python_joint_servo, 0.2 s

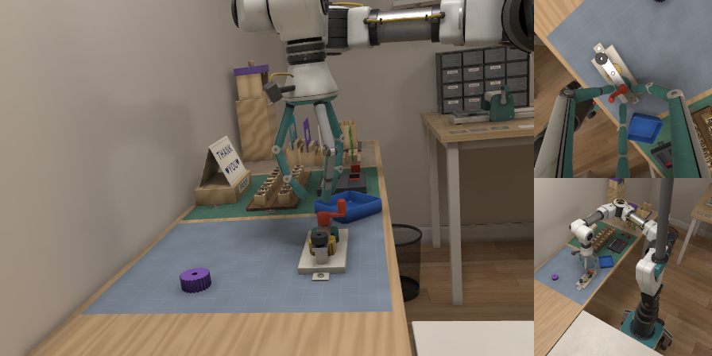R joints 101 17 -86 100 -86 95 -34, 444 71 99, 0 0 -100, 46 -89 0, 38, tips 0 -25 199, 22 13 199, -22 13 199. Torso joints 249. Camera 339 811 311, 24 -94 -23, -97 -22 -12
arm.servo_j([1.767, 0.295, -1.501, 1.754, -1.496, 1.649, -0.591])
arm.gripper.move(0.038)
arm.move_thumb(0.000, -0.025, 0.199)
arm.move_index(0.022, 0.013, 0.199)
arm.move_middle(-0.022, 0.013, 0.199)
torso.move(0.249)

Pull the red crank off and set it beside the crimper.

arm.servo_j([1.761, 0.298, -1.504, 1.756, -1.501, 1.645, -0.618])
arm.gripper.move(0.037)
arm.move_thumb(0.000, -0.024, 0.199)
arm.move_index(0.021, 0.013, 0.199)
arm.move_middle(-0.021, 0.013, 0.199)
